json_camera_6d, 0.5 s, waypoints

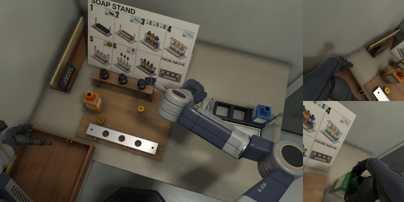R 117 -9 942, 1 34 94, 64 -73 26, 43, tips 15 17 124, 23 75 125, 6 75 125, -10 42 57, -22 41 51. L -367 110 897, 60 -2 80, 75 36 -56, 96, tips 15 12 123, 21 -106 124, 4 -106 125, -13 -107 122, -28 -104 102. Base. Camera 1072, -1 -35 -94
{"right": {"position": [0.117, -0.009, 0.942], "rotation": [-0.772, -0.596, 0.222, 0.636, -0.726, 0.262], "gripper": 0.043, "thumb": [0.015, 0.017, 0.124], "index": [0.023, 0.075, 0.125], "middle": [0.006, 0.075, 0.125], "ring": [-0.010, 0.042, 0.057], "little": [-0.022, 0.041, 0.051]}, "left": {"position": [-0.367, 0.110, 0.897], "rotation": [0.277, -0.933, -0.229, 0.748, 0.359, -0.558], "gripper": 0.096, "thumb": [0.015, 0.012, 0.123], "index": [0.021, -0.106, 0.124], "middle": [0.004, -0.106, 0.125], "ring": [-0.013, -0.107, 0.122], "little": [-0.028, -0.104, 0.102]}, "base": [0.000, 0.000, 0.000]}

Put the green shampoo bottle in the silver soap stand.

{"right": {"position": [0.222, 0.052, 0.923], "rotation": [-0.941, -0.316, 0.122, 0.339, -0.882, 0.328], "gripper": 0.028, "thumb": [0.016, 0.038, 0.120], "index": [0.022, 0.064, 0.123], "middle": [0.006, 0.065, 0.123], "ring": [-0.011, 0.042, 0.056], "little": [-0.022, 0.042, 0.051]}, "left": {"position": [-0.367, 0.110, 0.897], "rotation": [0.277, -0.933, -0.228, 0.749, 0.358, -0.558], "gripper": 0.096, "thumb": [0.015, 0.012, 0.123], "index": [0.021, -0.106, 0.124], "middle": [0.004, -0.106, 0.125], "ring": [-0.013, -0.107, 0.122], "little": [-0.028, -0.104, 0.102]}, "base": [0.000, 0.000, 0.000]}
